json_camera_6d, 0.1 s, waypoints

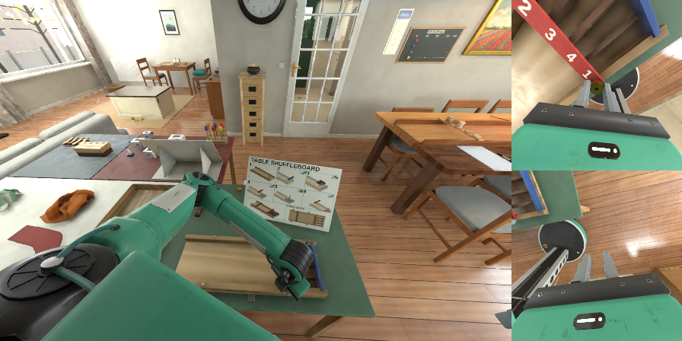R 465 266 302, 0 76 65, 100 3 -3, 24. L 99 387 569, -1 77 64, 61 51 -60, 25. Base. Head 26 40. Camera 739, 0 -76 -65
{"right": {"position": [0.465, 0.266, 0.302], "rotation": [0.042, -0.649, 0.759, 0.999, 0.030, -0.030], "gripper": 0.024}, "left": {"position": [0.099, 0.387, 0.569], "rotation": [0.793, -0.386, 0.472, 0.610, 0.513, -0.604], "gripper": 0.025}, "base": [0.000, 0.000, 0.000], "head": [0.449, 0.701]}

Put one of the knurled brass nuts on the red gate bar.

{"right": {"position": [0.465, 0.266, 0.302], "rotation": [0.040, -0.642, 0.765, 0.999, 0.024, -0.032], "gripper": 0.024}, "left": {"position": [0.099, 0.387, 0.572], "rotation": [0.924, -0.241, 0.296, 0.382, 0.597, -0.706], "gripper": 0.000}, "base": [0.000, 0.000, 0.000], "head": [0.447, 0.701]}
